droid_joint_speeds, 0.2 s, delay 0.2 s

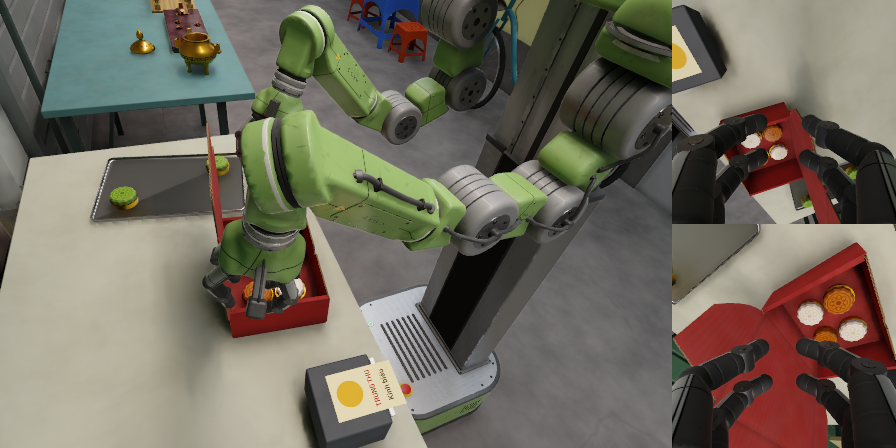R joints -5 -19 77 81 127 148 -12, 519 -130 234, 41 15 -90, -73 65 -23, 23, tips 19 -20 146, 18 19 145, -18 19 145, -18 -19 145. L joints 6 24 68 34 121 165 -95, 616 189 269, 13 -23 -96, 91 -37 21, 30, tips 18 23 147, 18 -23 147, -18 -23 147, -18 23 146. Torso joints 688. Base. Camera 674 520 722, -33 -64 -69, -92 38 9

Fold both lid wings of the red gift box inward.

[0.44, 0.33, 0.27, -0.71, 0.26, 0.18, -1.00, 0.76, 0.000, 0.000, 0.000, 0.000, 0.000, 0.000, 0.000, 0.000, 0.000, 0.000, 0.000, 0.000, -0.15, 0.74, -0.73, -0.35, 0.12, -0.01, 0.57, 0.76, 0.000, 0.000, 0.000, 0.000, 0.000, 0.000, 0.000, 0.000, 0.000, 0.000, 0.000, 0.000, 0.000, 0.000, 0.000, 0.00]
